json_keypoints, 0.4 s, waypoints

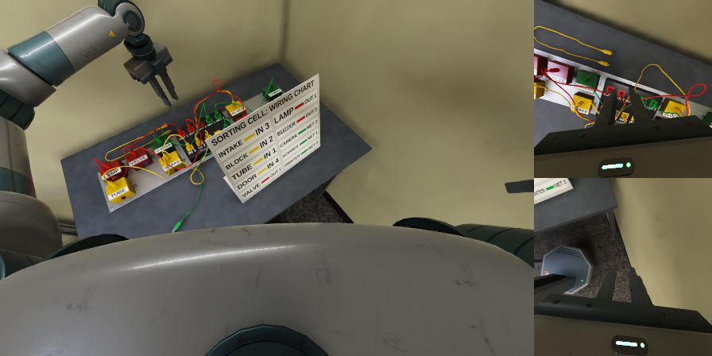R 228 -583 1098, 25 2 -97, 8 -100 0, 28. L 675 329 978, 3 4 -100, 85 -52 0, 28. Base. Head -3 66. Camera 113 -4 1469, 41 -2 -91, -5 -100 0
{"right": {"points": [197.7, -584.8, 1214.2, 225.6, -558.8, 1097.9, 229.5, -606.5, 1098.1]}, "left": {"points": [672.2, 324.1, 1097.6, 695.7, 316.8, 977.7, 655.0, 341.9, 977.7]}, "base": [0.0, 0.0, 0.000], "head": [-0.053, 1.148]}

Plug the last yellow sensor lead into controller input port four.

{"right": {"points": [197.8, -584.7, 1214.2, 225.6, -558.8, 1097.9, 229.6, -606.4, 1098.1]}, "left": {"points": [686.9, 409.3, 1088.2, 708.6, 389.8, 969.3, 661.1, 395.4, 969.4]}}
